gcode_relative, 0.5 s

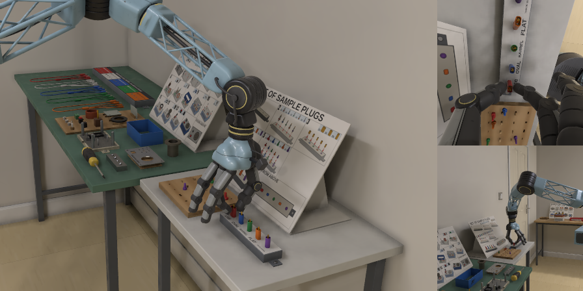R 751 -42 54, -6 -4 -100, -96 -26 7, 13, tips 0 -20 176, 30 94 176, 0 16 178, -30 95 176. Camera 367 -1213 676, 26 90 -36, 96 -27 3

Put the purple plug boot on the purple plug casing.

G91 G1 X-0.6 Y1.4 Z9.8 A0.0 B0.0 C0.0 S15.3
M100 (thumb) 0.0 1.3 0.0
M100 (index) 0.0 25.8 -16.3
M100 (middle) 0.0 0.9 0.0
M100 (ring) 0.0 27.9 -16.9
